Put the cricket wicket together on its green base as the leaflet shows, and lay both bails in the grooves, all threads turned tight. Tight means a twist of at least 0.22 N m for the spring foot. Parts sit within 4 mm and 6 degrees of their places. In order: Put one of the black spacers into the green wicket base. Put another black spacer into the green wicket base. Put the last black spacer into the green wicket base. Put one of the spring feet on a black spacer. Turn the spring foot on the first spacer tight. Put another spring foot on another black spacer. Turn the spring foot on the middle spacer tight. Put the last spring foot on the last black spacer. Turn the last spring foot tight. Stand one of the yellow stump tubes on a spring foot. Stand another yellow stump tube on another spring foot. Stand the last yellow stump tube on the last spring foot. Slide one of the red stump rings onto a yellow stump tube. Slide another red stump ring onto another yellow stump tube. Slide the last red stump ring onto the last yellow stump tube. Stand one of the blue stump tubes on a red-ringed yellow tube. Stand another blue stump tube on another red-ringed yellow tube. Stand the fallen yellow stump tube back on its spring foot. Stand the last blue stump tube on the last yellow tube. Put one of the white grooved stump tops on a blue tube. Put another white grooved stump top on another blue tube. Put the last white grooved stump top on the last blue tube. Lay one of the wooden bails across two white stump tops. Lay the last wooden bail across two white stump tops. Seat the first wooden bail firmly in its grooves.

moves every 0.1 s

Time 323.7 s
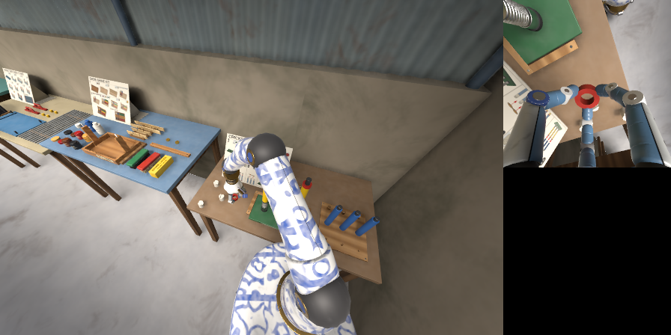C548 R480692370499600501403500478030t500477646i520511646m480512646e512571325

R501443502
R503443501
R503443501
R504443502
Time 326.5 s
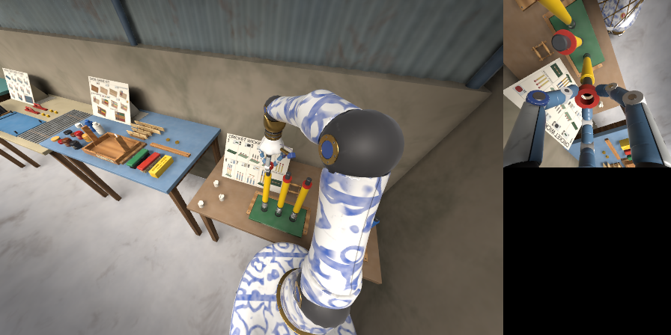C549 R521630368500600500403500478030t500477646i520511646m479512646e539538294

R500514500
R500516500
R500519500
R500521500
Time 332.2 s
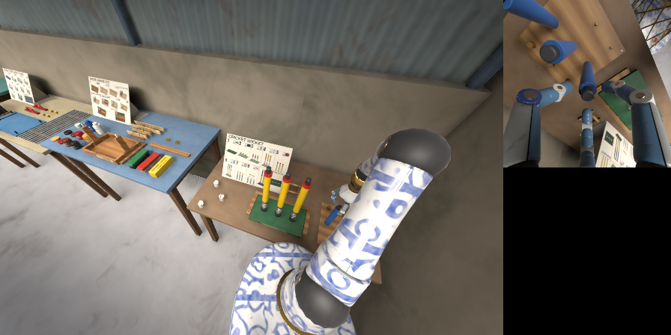C549 R608681348500600500400500498050t500467646i528516647m471517646e577555307

R500519499t500504500i496497500m504498500
R500514499t500504500i496497500m504498500
R500508500t500504500i496497500m504498500
Rt500504500i495498500m504498500
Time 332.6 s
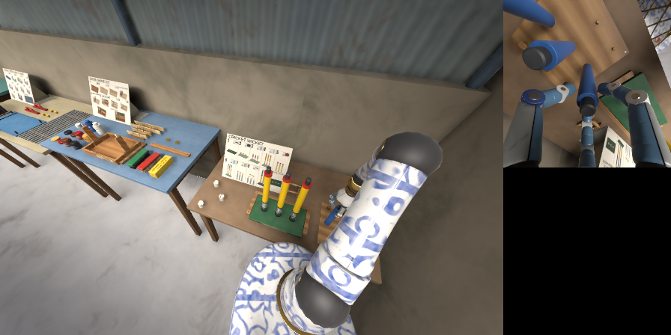C548 R608688348500600500400500498040t500472646i523513647m475514646e579559309

R500500500t500504500i495498500m504498500
R500500500t500504500i495498500m504498500
Rt500504500i495497500m504498500
Rt500504500i496497500m504497500
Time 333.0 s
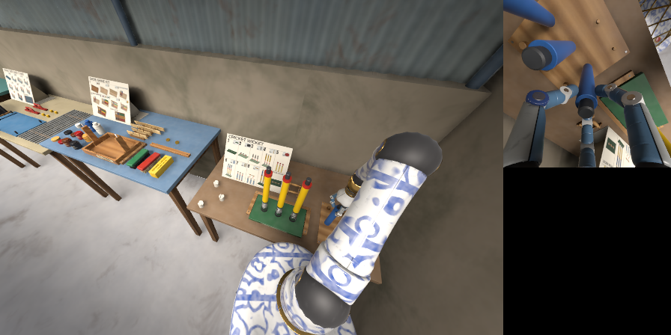C548 R608688348500600500400500498030t500477646i518511647m479512647e579559309

Rt500499500i499499499m501499500
Rt500508497i489493494m511494495
R500499500t500516492i479488487m521488488
R500490500t500523488i473485481m527485482
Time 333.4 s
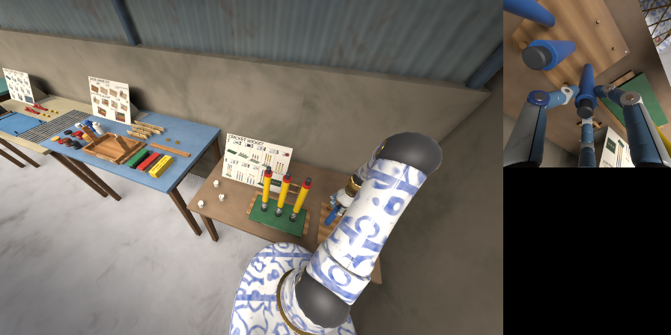C549 R608687348500600500400500498026t500478646i517509646m481511646e579559309

R500478500t500521489i474485483m526485483e490488493
R499465500
R498456501t500518491i477487486m522486486
R496450503t500515493i480489489m519488489
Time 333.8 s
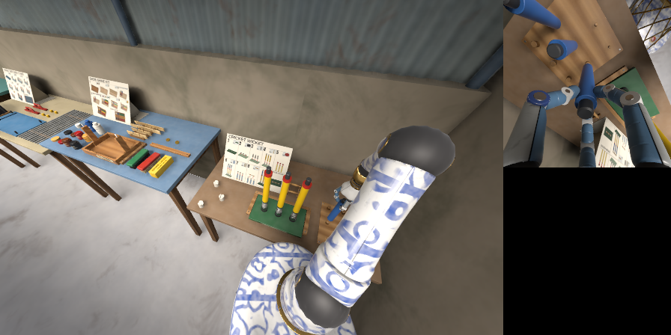C548 R607672348500600500400500498025t500479645i516509646m482511646e574552304

R494448506t500517492i478488487m522487487
R491446508t500519491i475486485m524485485
R488447510t500520490i474486483m525484484
R486449512
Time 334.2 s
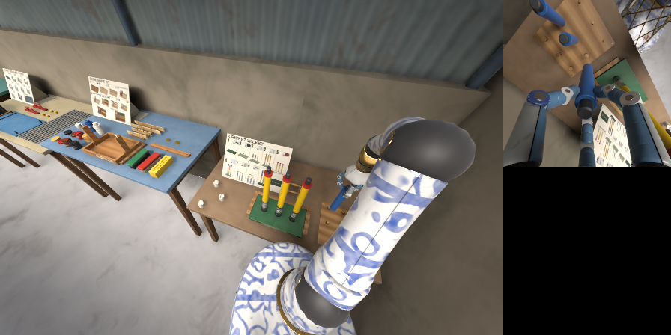C548 R603649352501600501400501498025t500479645i516509646m481511646e565543296

R483450514
R480451516
R477452518
R475455519
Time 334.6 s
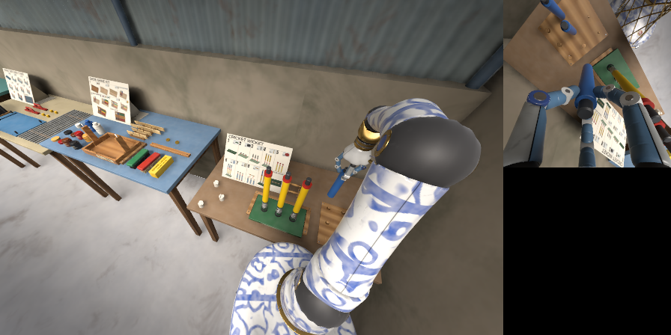C548 R595629359501600500400501498025t500479645i516510646m481511646e559539291

R472457520
R470459519
R468460519
R465463519
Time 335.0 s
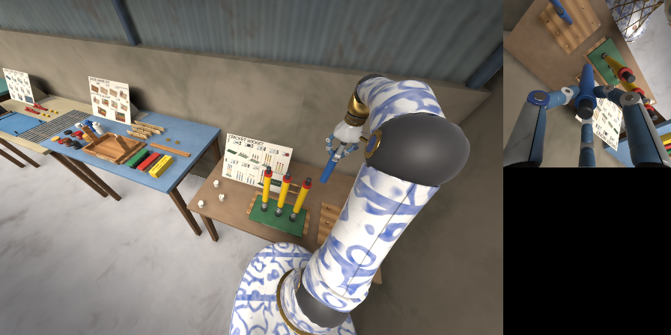C548 R582611367501600500400501498025t500479645i516510646m481511646e554538290

R462466518
R460468516
R458469515
R455472513
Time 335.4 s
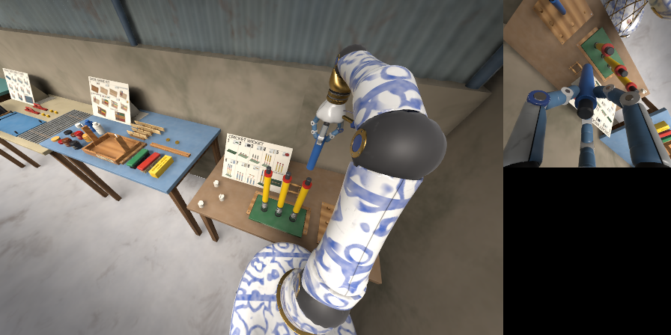C548 R564598374501600500400501498025t500479645i516510646m481511646e550539293

R453474510
R452476506
R451479503
R449483501
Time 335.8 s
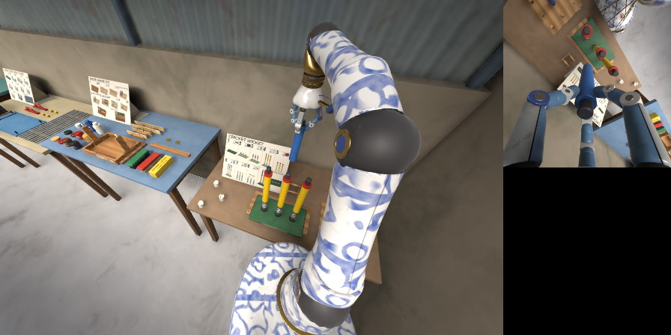C548 R543588376501600500400501498025t500479645i516510646m481511646e545539295

R448485498
R449489495
R452494493
R462501494i475485484
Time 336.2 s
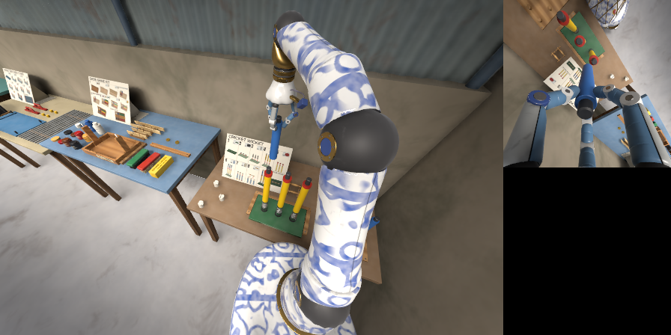C548 R522585374501600500400501498025t500479645i516510646m481511646e539539296

R474505496
R488504498
hold
hold
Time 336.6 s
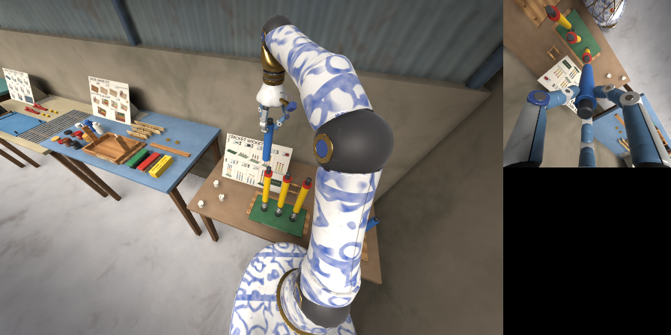C548 R518586373500600500400500498025t500479645i516509646m481511646e537539296

hold
R505505492
R509512484501500500500
R508515485
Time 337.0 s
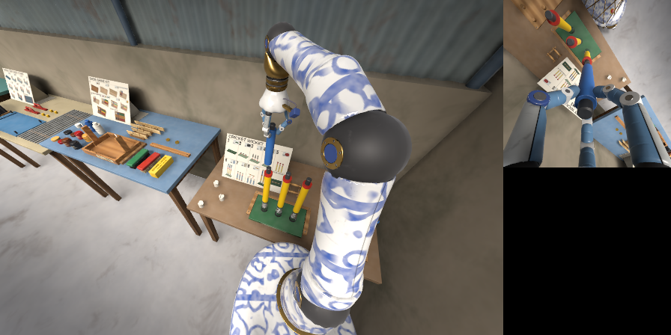C548 R520589369500600501400500498025t500479645i516509646m481511646e538537291

R504516492501499499500
R501516499
R500514500
R500515500
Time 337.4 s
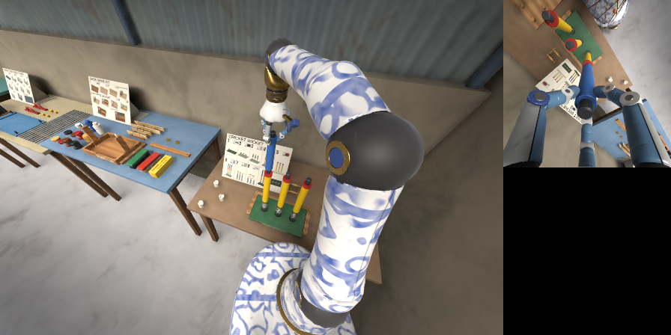C548 R520596368501600501400501497025t500479645i516509646m481511646e539536288

R500517500t500515493i482490490m519488489
R500517500t500514494i483490491m518488490
R501513500t500517493i480489489m520487488
R501507500t500519491i478487486m523485486
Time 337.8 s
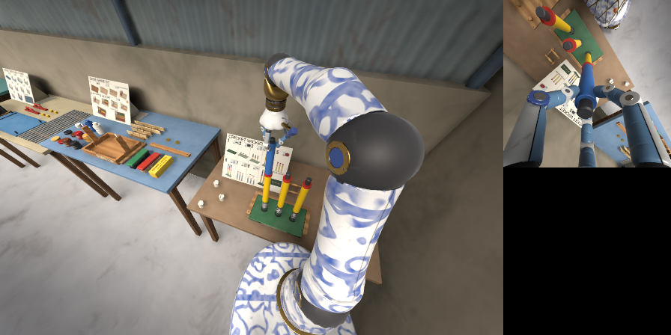C548 R521602368501600501400501497025t500478646i516509646m481511646e539536288

R500502500t500518491i479488487m521486487
Rt500519490i478487486m523485485
Rt500521489i475486484m525484483
Rt500516492i481489489m520487488
Rt500505498i493496497m507495497
R500500500t500499500i501500500m499500500
Rt500499500i501501500m499501500
Rt500499500i501501500m499501500
Rt500498500i502501500m499501500
Rt500494500i506504500m495503500
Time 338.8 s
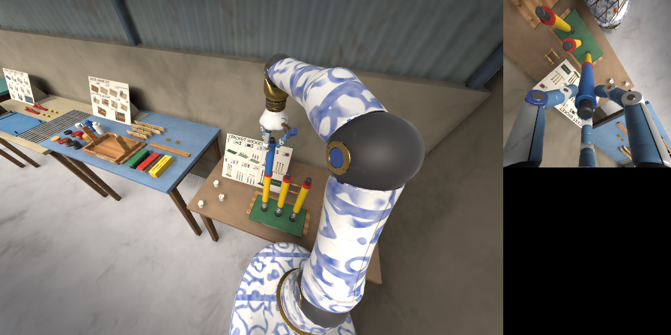C548 R520602368501600502400501497031t500476646i518511646m479512646e539536288

Rt500487500i513507500m490506500
Rt500490500
R500499500
R500492500
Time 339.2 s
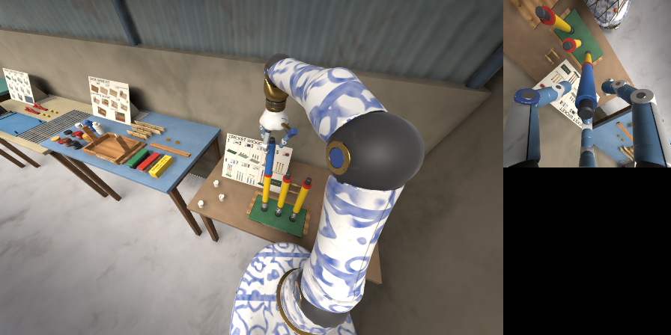C548 R520602368501600502400501497054t500464646i530517646m470517646e539536288

R500481500499500501500
R501470500498501501500
R502463499
R508465498500501500500
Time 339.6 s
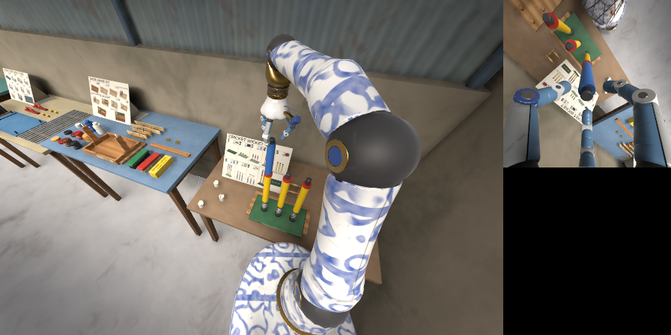C549 R521591368500600500400500498056t500464646i531518646m469518646e539537289

R516472495500502500500
R530485492500504500500
R543496489500505500500
R551505486500506500500
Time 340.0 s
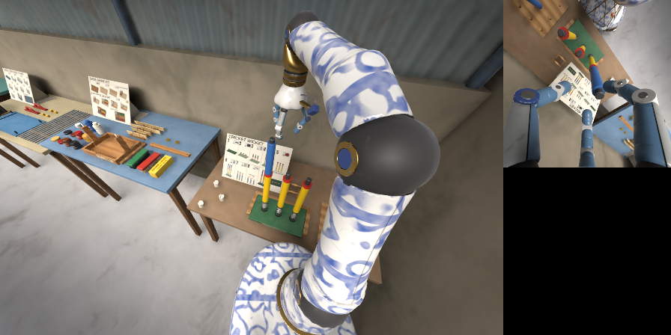C549 R533584365500600501400500503056t500464646i531518646m469518646e541535285

R553511485499507500500
R552516486499507500500
R551519487500507499500
R550521487500508499500
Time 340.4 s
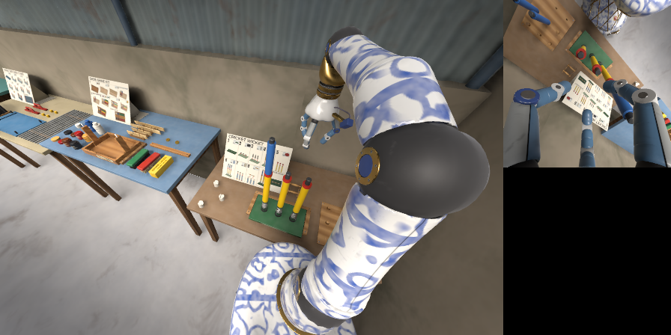C548 R555590359499600500401499513056t500464646i531518646m469518646e544533278

R550524487500508499500
R549527488500508499500
R548528488500508499500
R546529488500508500500
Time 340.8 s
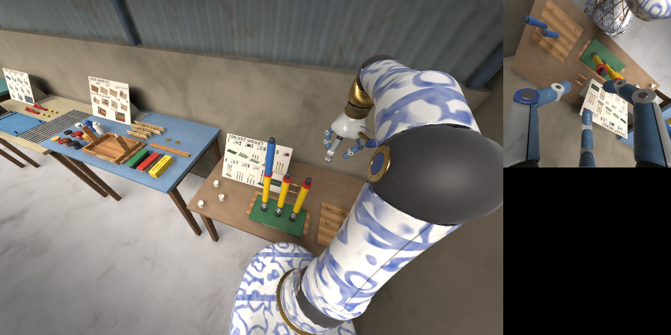C548 R576601354500600500403500525056t500464646i531518646m469518646e548533277

R545531488500508500500
R544533488500508499500
R543535489500508499500
R541537490500508499500
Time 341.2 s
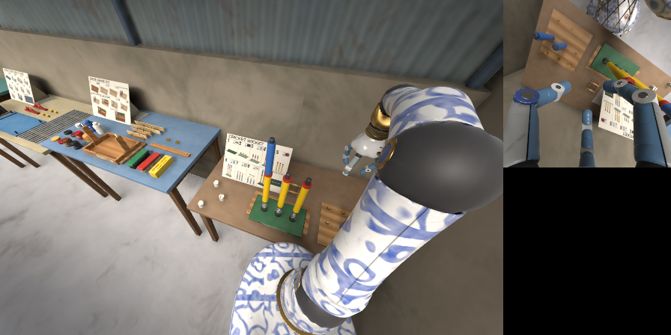C548 R595615349499600500407499536056t500464646i531518646m469518646e553535281

R540538490500508499500
R538540490500508499500
R535542491500508499500
R533545492500508499500
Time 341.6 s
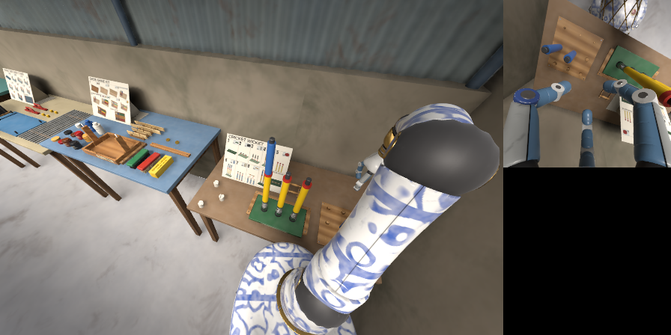C548 R611633345499600499412499547056t500464646i531518646m469518646e561539289

R530547493501508499500
R527549494501507499500
R523551495500507499500
R518552496500507499500e520521522
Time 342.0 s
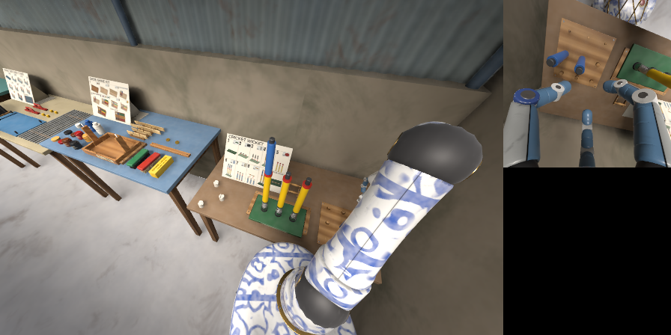C548 R622654342499600499417500556056t500464646i531518646m469518646e571546297

R513551497501506499500e518522521
R508544498501505499500
R504534500
R500520501500502499500
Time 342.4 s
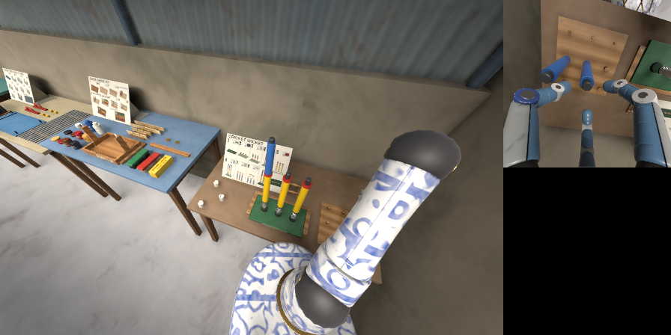C548 R627672340499600500421500562056t500464646i531518646m469518646e578554304

R499507501
hold
hold
R500511501t500500501
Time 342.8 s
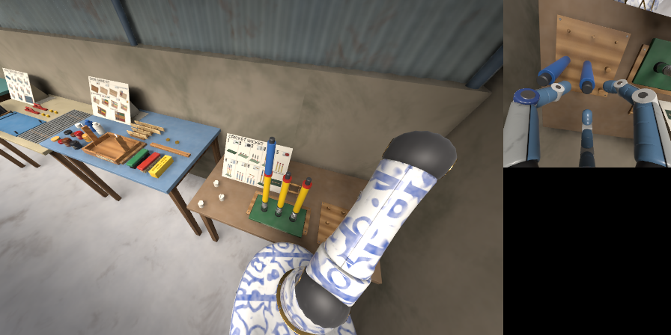C548 R626674340500600500422500563056t500464646i531518646m469518646e578555305

R500521501t500503501i496498501m504498501
R501526501t500504500i496498500m504498500
R501525500t500505500i496498500m504498500
R500520500t500505500i495497500m504497500
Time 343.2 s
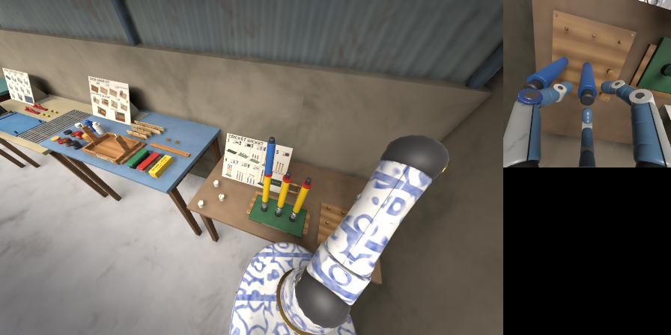C548 R627684341500600499422500563049t500468646i528516647m472516647e582560309

R500514500t500505500m504497500
R500508500t500505500i496498500m504497500
Rt500505500i495497500m504498500
Rt500505500m504498500
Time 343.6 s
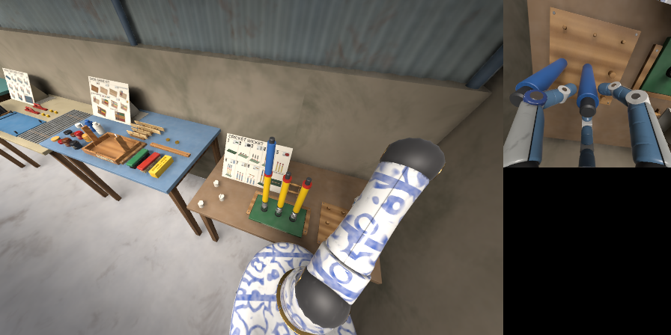C548 R627688341500600500422500563037t500474647i523513647m477513647e584563310

Rt500505500i496498500m504498500
R500500500t500505500i495497500m504498500
Rt500505500m504498500
Rt500499500i500499500m504497500
Rt500508496i489494494m510494495
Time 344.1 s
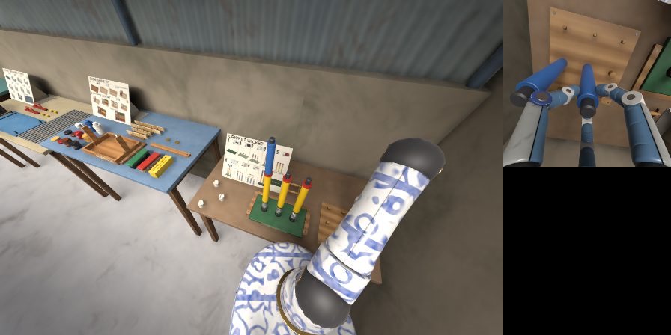C548 R627688341500600500422500563029t500478647i520512648m481511647e584563310

R500499500t500517492i479488488m520489489
R500490500t500518491i478488487m520489488
R499478500t500516492i480488489m518490489
R499466501
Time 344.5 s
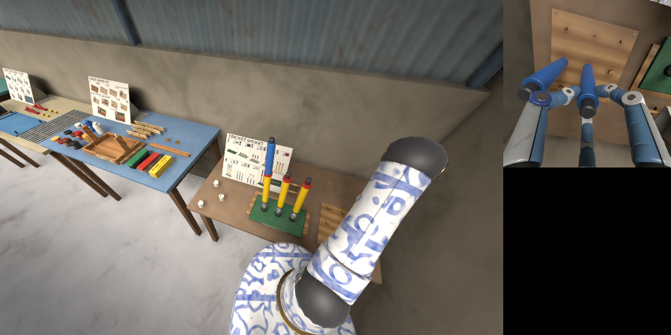C548 R627684341500600500422500563026t500480646i519511646m482510646e582560308

R498457502t500516493i479487488m519489489
R496451505t500518491i476485486m522487487
R492448508t500521490i474484484m524486485
R488448511t500522489i473483483m525485484
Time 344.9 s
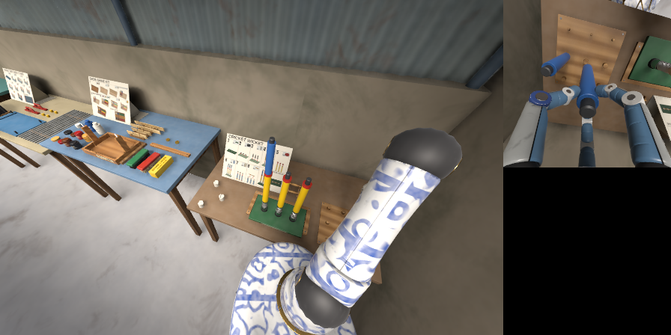C548 R625664343501600500422500563025t500480646i518511646m482510646e575551302

R485450514
R482452516
R479453518
R477454518
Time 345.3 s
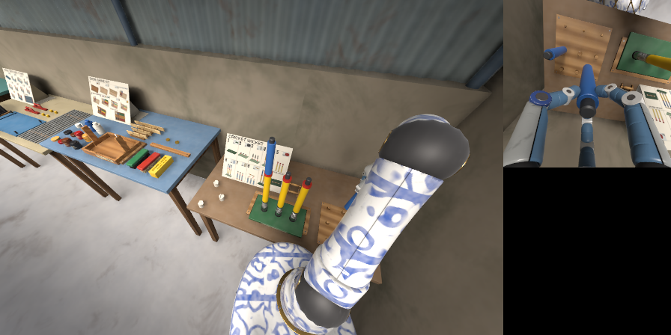C548 R618643349501600500422501563025t500480646i518511646m482510646e566544297

R475455519
R473457520
R471458520
R470460519
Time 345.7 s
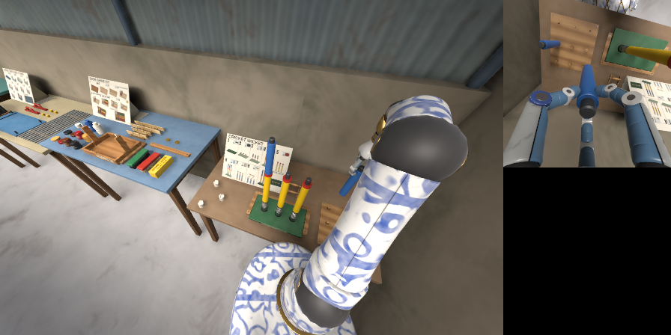C548 R606624358501600500422501563025t500480646i518511646m482510646e559541294

R468461518
R466463517
R464464515
R462464514
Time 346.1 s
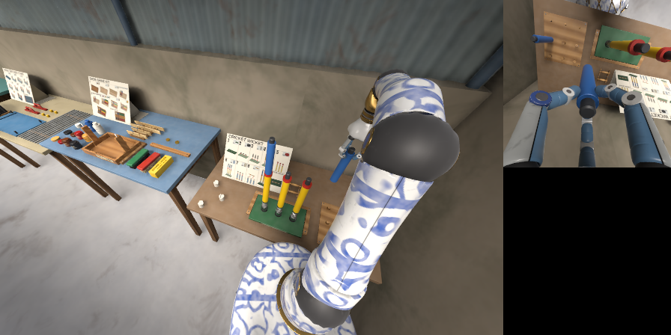C548 R592608365501600500422501563025t500480646i518511646m482510646e554539293

R460465512i474482483
R459467509
R457468507
R455471504
